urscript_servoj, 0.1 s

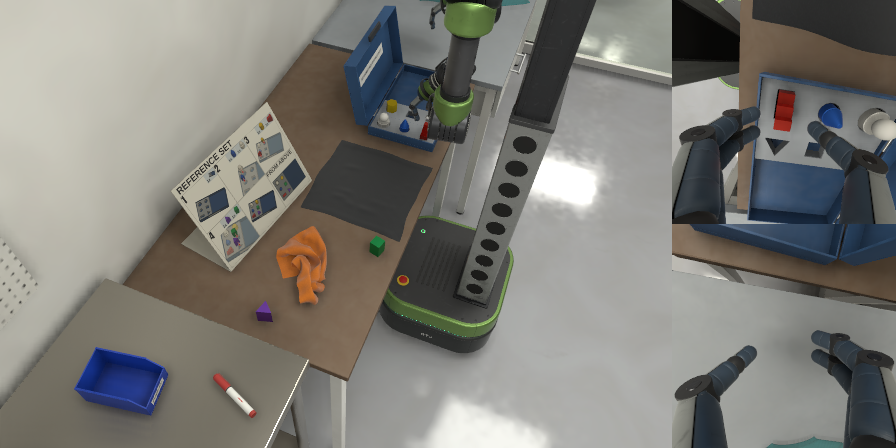R joints 57 8 83 -25 -103 -76, 290 -570 142, 20 14 -97, 95 23 23, 60, tips 0 -39 145, 12 38 146, -12 38 146. L joints -82 -9 93 -40 -83 -89, 198 -90 101, 0 0 -100, 100 8 0, 52, tips 0 35 145, 12 -34 147, -12 -34 146. Torso joints 831. Base. Camera -87 1353 1363, 25 -57 -78, -92 -39 -1
servoj([1.0035, 0.1330, 1.4561, -0.4317, -1.7970, -1.3351]) # right
rq_move(134) # right
set_thumb([0.000, -0.039, 0.145]) # right
set_index([0.012, 0.038, 0.146]) # right
set_middle([-0.012, 0.038, 0.146]) # right
servoj([-1.4227, -0.1517, 1.6208, -0.7029, -1.4434, -1.5563]) # left
rq_move(150) # left
set_thumb([0.000, 0.035, 0.145]) # left
set_index([0.012, -0.034, 0.147]) # left
set_middle([-0.012, -0.034, 0.146]) # left
set_torso([0.831])
set_base([0.000, 0.000, 0.0000])

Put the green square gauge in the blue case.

servoj([-1.4195, -0.1565, 1.6257, -0.7030, -1.4681, -1.5214]) # left
rq_move(149) # left
set_base([0.000, 0.000, -0.0001])
